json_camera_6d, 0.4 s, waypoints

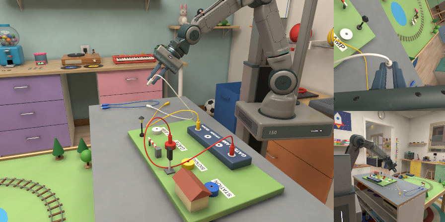R -56 -119 900, -63 78 1, -78 -63 -5, 12. Base. Camera 1187, 0 -93 -37
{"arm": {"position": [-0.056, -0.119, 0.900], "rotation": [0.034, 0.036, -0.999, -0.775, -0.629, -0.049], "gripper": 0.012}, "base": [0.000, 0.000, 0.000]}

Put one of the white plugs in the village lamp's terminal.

{"arm": {"position": [-0.038, -0.086, 0.837], "rotation": [-0.311, -0.317, -0.896, -0.800, -0.421, 0.427], "gripper": 0.001}, "base": [0.000, 0.000, 0.000]}
